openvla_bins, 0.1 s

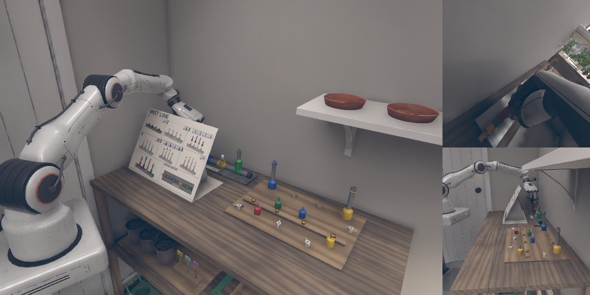R -137 -40 1363, -1 91 42, 96 13 -25, 4, tips 19 52 177, 34 77 178, 9 78 177, -14 61 80, -31 59 72. Base. Camera 639, 2 -91 -41

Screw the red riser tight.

128 128 128 128 125 127 0 127 124 129 128 131 129 129 130 129 128 128 128 128 128 128 128 128 128
